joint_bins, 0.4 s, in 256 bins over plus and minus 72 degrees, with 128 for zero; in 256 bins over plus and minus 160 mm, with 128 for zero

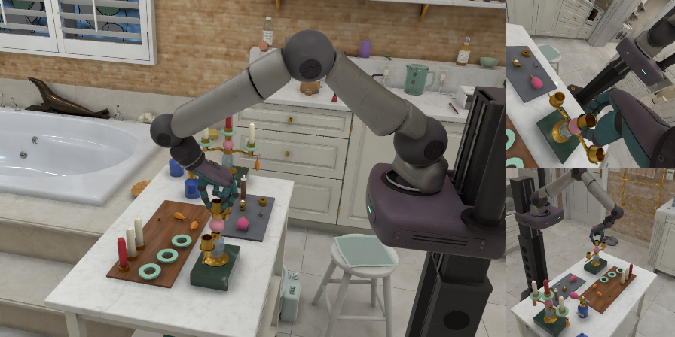R joints -23 56 -23 71 9 92 161, 524 45 1035, 0 -1 -100, -93 -35 0, 22, tips 15 28 124, 23 65 125, 6 64 125, -11 43 55, -22 42 50. Torso joints 822. Base. Camera 311 981 1602, 12 -89 -44, -99 -15 4

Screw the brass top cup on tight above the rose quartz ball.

129 128 128 127 130 129 130 18 128 128 128 127 127 128 128 128 128 128 128 128 128 128 128 128 128 128 128
